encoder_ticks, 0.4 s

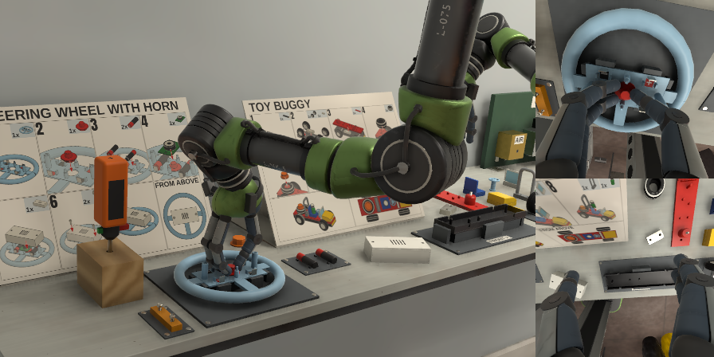R joints 0 24 84 43 -108 84, 619 -139 193, 14 5 -99, 30 -95 0, 126, tips 0 -75 146, 12 74 147, -12 74 147. L joints 39 -3 94 35 -102 76, 384 397 37, -3 6 -100, 36 -93 -6, 13, tips 0 16 145, 12 -14 146, -12 -15 147. Torso joints 735. Base. Camera -691 721 524, 90 -32 -28, -31 -95 7
2044,2324,3000,2538,818,2998,126,0,-75,146,12,74,147,-12,74,147,2492,2019,3117,2449,890,2916,13,0,16,145,12,-14,146,-12,-15,147,735,0,0,2048

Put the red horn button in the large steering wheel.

2044,2324,3001,2538,818,2998,126,0,-75,146,12,74,147,-12,74,147,2492,2019,3117,2449,890,2916,18,0,19,146,12,-17,146,-12,-18,147,735,0,0,2048
